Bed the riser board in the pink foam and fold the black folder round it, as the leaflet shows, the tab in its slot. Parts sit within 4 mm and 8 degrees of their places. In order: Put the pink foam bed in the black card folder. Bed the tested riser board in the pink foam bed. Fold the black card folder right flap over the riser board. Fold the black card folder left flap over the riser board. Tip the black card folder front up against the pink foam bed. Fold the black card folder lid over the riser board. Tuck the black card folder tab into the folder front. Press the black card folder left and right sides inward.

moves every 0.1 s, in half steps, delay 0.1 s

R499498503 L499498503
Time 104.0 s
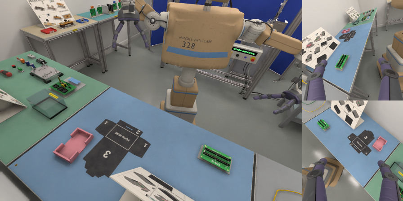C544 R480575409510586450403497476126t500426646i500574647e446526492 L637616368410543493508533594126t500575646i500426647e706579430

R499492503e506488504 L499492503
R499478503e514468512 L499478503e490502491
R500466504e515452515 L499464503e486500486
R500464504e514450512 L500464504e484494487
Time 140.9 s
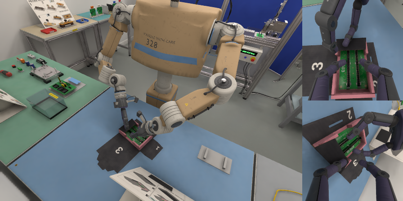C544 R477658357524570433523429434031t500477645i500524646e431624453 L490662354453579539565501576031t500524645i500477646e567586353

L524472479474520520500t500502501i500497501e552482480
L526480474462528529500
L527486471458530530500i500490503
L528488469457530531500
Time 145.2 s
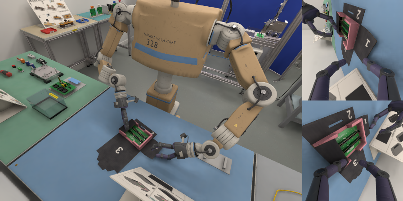C544 R477658357523570433524429434031t500477645i500524646e430623452 L515661328412546515545589491042t500535648i500476646e607592354

L479474522t500490498
L489486509504502498500t500491499
L507498491501500491500t500496500
L520510481498500486500t500499500
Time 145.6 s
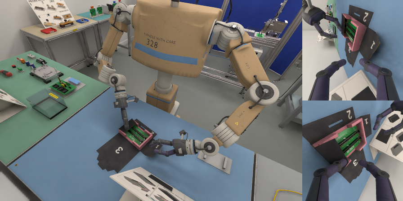C544 R477658357523570433523429434031t500477645i500524646e430623452 L513658329412545516544589492032t500524646i500476646e608592354

L521522483498500484500t500501500
L510528492498500484500
L497530503498500486500
L485518511498500490500
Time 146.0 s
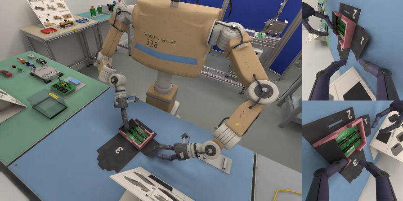C544 R477658357523570433524429434031t500476645i500524646e430623452 L516663326418555515554584490032t500525646i500476646e606590352

Rt500481503 L478506520
L473494524
L473488524
L471480525498500496500
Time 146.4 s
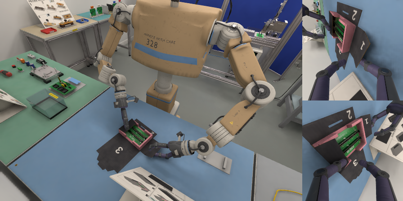C544 R477658357523570433524429434031t500477645i500524646e430623452 L512665330420558515557582490033t500525646i500476646e603590352

L470474526498500494500
L470468526499500492500
L470468526498500490500
L468472526498500490500
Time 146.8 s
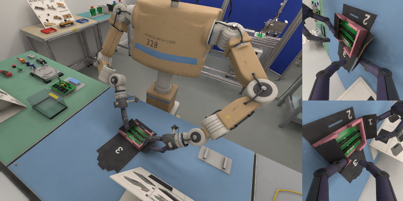C544 R477658357523570433524429434031t500477645i500524646e430623452 L506660334422562514561579489033t500525646i500476646e603588351

L467480529500500489500
L467488529500500489500e465482489
L466494527498502490500e461484490
L468500526498500490500e464496496
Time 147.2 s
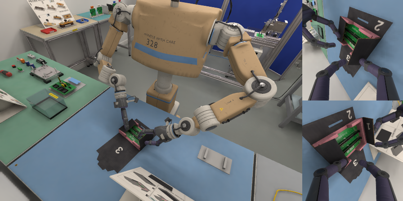C544 R477658357523570433524429434031t500477645i500524646e430623452 L499657340428568513567574488033t500525646i500476646e598584349

L471506525500500494500e470504500
L480510519t500500501
L488506512
L494502507500500500500
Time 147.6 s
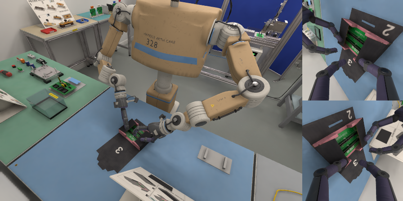C544 R477658357523570433523429434031t500477645i500524646e430623452 L494658344430571513569571487031t500524646i500476646e592584348

Lt500502501
hold
Lt500503501
L503496503
R500514504 L513476510
L525454518t500503500
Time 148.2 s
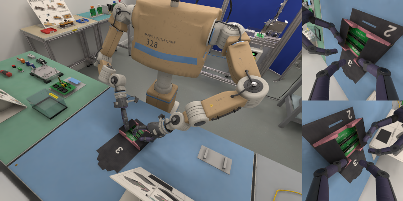C544 R477658357523570433523429434031t500477645i500524646e430623452 L494658344430571513569571487031t500524646i500476646e592584348

R500516504t500481503 L529450527499494503500t500503500
L527460539500484504500
R500516504 L518488558499470509500t500501500
R500516504 L510510576499456513500t500499499
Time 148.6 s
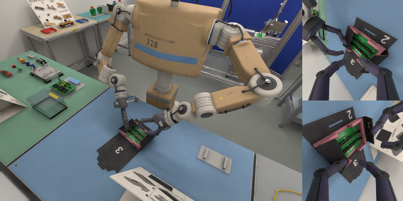C544 R477659358523570433523429434030t500478645i500524646e430623453 L499649349429570508569572491035t500527647i500476646e601581348

R500518504t500480503 L507520584499450518500t500498499
L504520583497450519500t500498500e514598550
Rt500478504 L499524576498454516500
R499518503 L496532569498458512500e485630593
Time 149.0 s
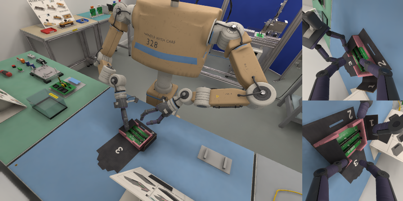C544 R477659358523570433524429434029t500479644i500524646e430623453 L501652365423561483560579512033t500526646i500476646e608596356

L490540550498472505500e479610591
Rt500476504 L483544533e475570565
L473544524
Rt500475505 L471538519
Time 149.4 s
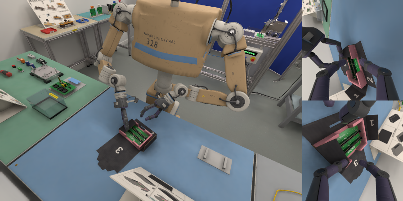C544 R477659358523570433524429434029t500479644i500524646e430623452 L499660376425558468553581523033t500525646i500476646e604617372

L477524507
L487508495
Rt500474505 L491498489
L492498490t500501500
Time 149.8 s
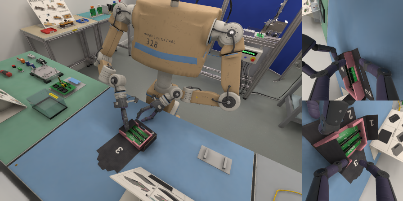C544 R477659358523570433523429434029t500479644i500524646e431623452 L494666378425557467553582523032t500524646i500476646e599620375

L494494492497500503500
Rt500474504 L495492493494500507500
Rt500473504 L496492495489500511500
L498492494486500512500
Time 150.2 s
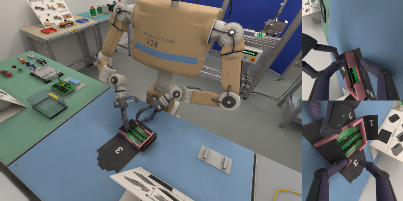C544 R477659358523570433524429434029t500478645i500524646e430623452 L494665377424556466552583522036t500528646i500476646e599620375

L498492494484500513500t500495499
L498492494482500514500t500494499
Rt500472504 L495490493482500514500t500492499
L494490492483498516500t500491498e494510511
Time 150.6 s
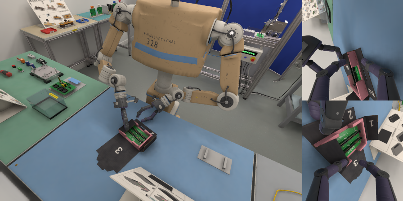C544 R477659357523570433524429434029t500478645i500524646e430623452 L494664378420546462545588513038t500530647i500476646e599623379

L492488492485498515500
L492490490486500512500t500490498
L491490489488500512500t500491499
Rt500472503 L490492491489500509500t500495500
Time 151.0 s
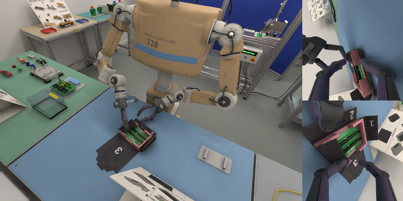C544 R477659357523570432524429434030t500478645i500524646e430623452 L494662377417536457538593505032t500524645i500476646e599625382

Rt500471503 L495492498492502506500t500503501
L498492496495500504500t500505501
L498490494499500503500t500505501
L495492493502500499500
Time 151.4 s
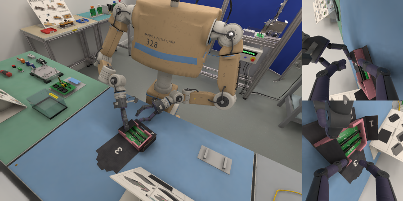C544 R477659357523570433523429434030t500478645i500524646e430623452 L493661375415530456533594500030t500522645i500476646e598625382

L492492492507500495500
Rt500470503 L493490494511500491500
L503482501516500487500
L514478512523500482500
